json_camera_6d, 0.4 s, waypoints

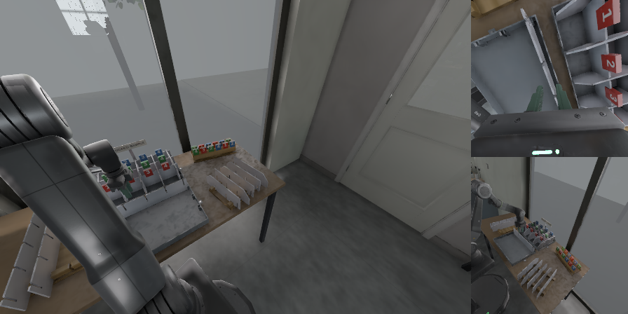R -475 158 700, 0 78 62, -34 -59 73, 25. Base. Head -49 38. Camera 702, 0 -78 -62
{"arm": {"position": [-0.475, 0.158, 0.700], "rotation": [-0.941, 0.210, -0.267, -0.340, -0.588, 0.734], "gripper": 0.025}, "base": [0.000, 0.000, 0.000], "head": [-0.849, 0.670]}

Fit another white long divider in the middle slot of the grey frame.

{"arm": {"position": [-0.555, 0.192, 0.663], "rotation": [-0.987, -0.102, 0.121, 0.158, -0.618, 0.770], "gripper": 0.025}, "base": [0.000, 0.000, 0.000], "head": [-0.849, 0.670]}
